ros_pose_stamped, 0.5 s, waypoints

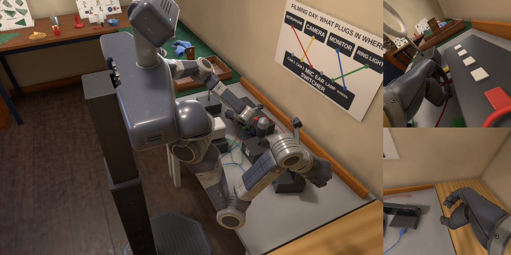R 443 -329 318, 24 35 -90, 82 -57 0, 29, tips 15 25 124, 23 69 126, 6 69 125, -10 40 66, -21 39 60. L 533 293 25, 17 24 -95, 9 -97 -23, 1, tips 16 -35 106, 19 -55 108, 7 -45 62, -10 -43 56, -22 -42 51. Base. Camera -101 -713 1011, 26 70 -67, 93 -36 -1
right_pose: {position: {x: 0.4430, y: -0.3291, z: 0.3179}, orientation: {x: -0.865, y: -0.452, z: -0.194, w: 0.102}}
right_gripper: {position: 0.0291}
right_thumb: {thumb_x: 0.0147, thumb_y: 0.0246, thumb_z: 0.1242}
right_index: {index_x: 0.0233, index_y: 0.0685, index_z: 0.1256}
right_middle: {middle_x: 0.0060, middle_y: 0.0688, middle_z: 0.1253}
right_ring: {ring_x: -0.0100, ring_y: 0.0405, ring_z: 0.0663}
right_little: {little_x: -0.0210, little_y: 0.0391, little_z: 0.0599}
left_pose: {position: {x: 0.5329, y: 0.2934, z: 0.0251}, orientation: {x: -0.988, y: -0.033, z: -0.091, w: 0.120}}
left_gripper: {position: 0.0007}
left_thumb: {thumb_x: 0.0157, thumb_y: -0.0347, thumb_z: 0.1064}
left_index: {index_x: 0.0187, index_y: -0.0554, index_z: 0.1075}
left_middle: {middle_x: 0.0067, middle_y: -0.0454, middle_z: 0.0623}
left_ring: {ring_x: -0.0098, ring_y: -0.0428, ring_z: 0.0560}
left_little: {little_x: -0.0222, little_y: -0.0415, little_z: 0.0505}
base: {forward: 0.0000, left: 0.0000, turn_left: 0.000}

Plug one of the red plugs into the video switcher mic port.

right_pose: {position: {x: 0.4429, y: -0.3292, z: 0.3178}, orientation: {x: -0.865, y: -0.452, z: -0.194, w: 0.103}}
right_thumb: {thumb_x: 0.0147, thumb_y: 0.0247, thumb_z: 0.1239}
right_little: {little_x: -0.0206, little_y: 0.0391, little_z: 0.0601}
left_pose: {position: {x: 0.5341, y: 0.2926, z: 0.0262}, orientation: {x: -0.986, y: -0.022, z: -0.122, w: 0.114}}
left_gripper: {position: 0.0000}
left_thumb: {thumb_x: 0.0172, thumb_y: -0.0452, thumb_z: 0.1012}
left_index: {index_x: 0.0212, index_y: -0.0432, index_z: 0.0996}
left_middle: {middle_x: 0.0067, middle_y: -0.0454, middle_z: 0.0622}
left_ring: {ring_x: -0.0100, ring_y: -0.0421, ring_z: 0.0556}
left_little: {little_x: -0.0220, little_y: -0.0415, little_z: 0.0504}
base: {forward: -0.0001, left: 0.0000, turn_left: 0.000}
